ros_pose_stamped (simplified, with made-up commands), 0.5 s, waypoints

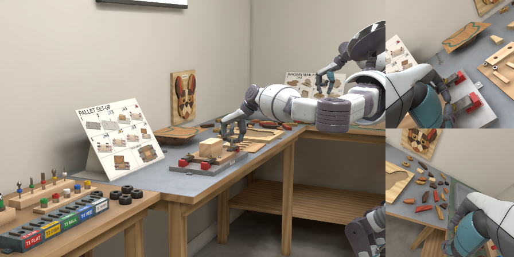R 569 -333 224, -1 0 -100, 100 -1 -1, 14, tips 22 34 153, 23 82 155, 8 55 93. L 557 548 71, 4 2 -100, -97 -26 -5, 0, tips 24 -44 133, 28 -72 136, 9 -55 79. Base. Camera -806 2355 555, 65 -74 -18, -75 -66 -1
right_pose: {position: {x: 0.5688, y: -0.3325, z: 0.2239}, orientation: {x: -0.709, y: -0.705, z: 0.002, w: 0.002}}
right_gripper: {position: 0.0137}
right_thumb: {thumb_x: 0.0217, thumb_y: 0.0342, thumb_z: 0.1531}
right_index: {index_x: 0.0229, index_y: 0.0817, index_z: 0.1546}
right_middle: {middle_x: 0.0083, middle_y: 0.0548, middle_z: 0.0929}
left_pose: {position: {x: 0.5568, y: 0.5480, z: 0.0709}, orientation: {x: -0.792, y: 0.610, z: -0.012, w: 0.020}}
left_gripper: {position: 0.0000}
left_thumb: {thumb_x: 0.0244, thumb_y: -0.0438, thumb_z: 0.1332}
left_index: {index_x: 0.0275, index_y: -0.0716, index_z: 0.1356}
left_middle: {middle_x: 0.0085, middle_y: -0.0555, middle_z: 0.0793}
base: {forward: 0.0000, left: 0.0000, turn_left: 0.000}

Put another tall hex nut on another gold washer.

right_pose: {position: {x: 0.5691, y: -0.3323, z: 0.2238}, orientation: {x: -0.709, y: -0.705, z: 0.002, w: 0.002}}
right_gripper: {position: 0.0140}
right_thumb: {thumb_x: 0.0219, thumb_y: 0.0342, thumb_z: 0.1531}
right_index: {index_x: 0.0228, index_y: 0.0816, index_z: 0.1545}
right_middle: {middle_x: 0.0083, middle_y: 0.0551, middle_z: 0.0923}
left_pose: {position: {x: 0.5555, y: 0.5477, z: 0.0684}, orientation: {x: -0.792, y: 0.610, z: -0.012, w: 0.020}}
left_gripper: {position: 0.0001}
left_thumb: {thumb_x: 0.0251, thumb_y: -0.0489, thumb_z: 0.1306}
left_index: {index_x: 0.0283, index_y: -0.0664, index_z: 0.1332}
left_middle: {middle_x: 0.0085, middle_y: -0.0550, middle_z: 0.0794}
base: {forward: 0.0000, left: 0.0001, turn_left: 0.000}
